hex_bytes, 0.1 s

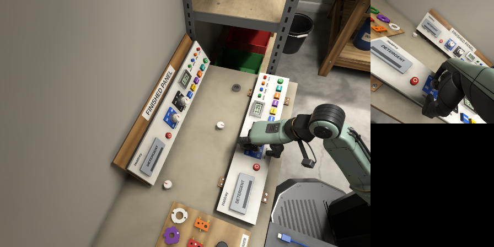R 173 754 326, -1 100 1, -93 -1 36, 29, tips 22 24 129, 22 94 132, 8 52 89, -13 49 80. Camera 1646, -9 85 51, 99 10 0

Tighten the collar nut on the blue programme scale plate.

7857F17FD800800801C7A8008008008047EA7F0800800800800800800
